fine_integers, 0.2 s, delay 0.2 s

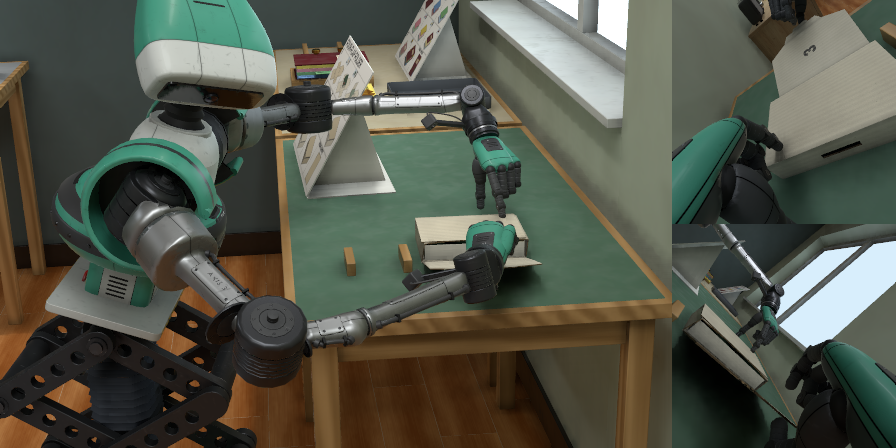R 610 -19 64, 28 67 -69, -2 72 70, 19, tips 16 23 106, 17 69 108, 6 43 74, -10 40 66, -22 39 59. L 631 319 43, 6 -17 -98, -33 93 -17, 67, tips 15 12 123, 16 -97 126, 6 -44 74, -10 -40 66, -22 -39 60. Base. Camera 500 -1733 760, -8 94 -34, 100 7 -4
61044,-1863,6375,1298,26552,10800,1861,1638,2257,10646,1695,6896,10787,617,4341,7410,-982,4038,6607,-2157,3882,5912,63051,31897,4256,-5246,30559,-2694,6686,1523,1178,12306,1554,-9662,12568,621,-4355,7403,-972,-4015,6624,-2152,-3915,5995,0,0,0

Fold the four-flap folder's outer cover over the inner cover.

60996,-992,9493,1500,26022,12264,1045,1741,2649,10646,1816,6086,10791,618,4358,7385,-985,4057,6545,-2134,3886,5919,62937,31970,3867,-5256,30666,-2450,6410,1523,1204,12350,1637,-9155,12676,571,-4352,7422,-973,-4017,6636,-2195,-3917,5937,8,1,1
